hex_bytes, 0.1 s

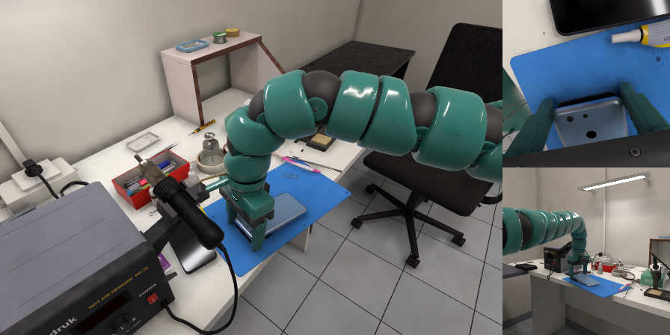R -25 455 349, -6 100 -5, -60 0 80, 74. Camera 472, -1 64 77, 100 2 0

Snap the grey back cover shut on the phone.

7FC7FC7FF8008008003BB
